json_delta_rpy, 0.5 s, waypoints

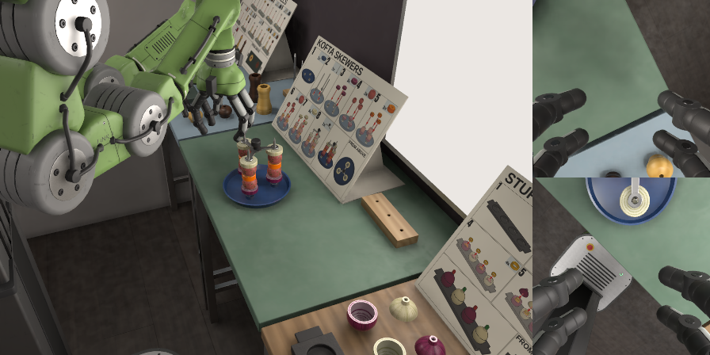R 378 80 249, 0 1 -100, 70 -71 -1, 59, tips 18 -38 146, 18 38 146, -18 38 147, -18 -38 147. L 416 382 130, 0 0 -100, -83 56 0, 56, tips 19 36 146, 18 -36 147, -18 -35 147, -18 36 147. Base. Camera 85 -794 795, 33 73 -59, 91 -41 -1

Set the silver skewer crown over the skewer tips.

{"done": true}
